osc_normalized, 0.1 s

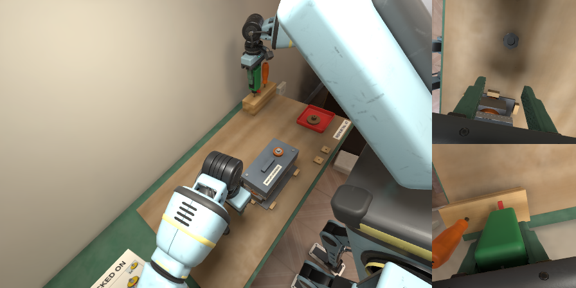R 653 -300 184, 0 0 -100, 0 100 0, 42. L 390 191 133, 0 0 -100, 100 0 0, 52. Base. Camera 210 320 706, 51 -37 -78, -74 -65 -17

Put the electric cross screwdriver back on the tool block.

[0.000, 0.000, 0.000, 0.000, 0.000, 0.000, 0.42, 0.004, 0.089, -0.098, 0.000, 0.000, 0.000, 0.06, 0.000, 0.000, 0.000]
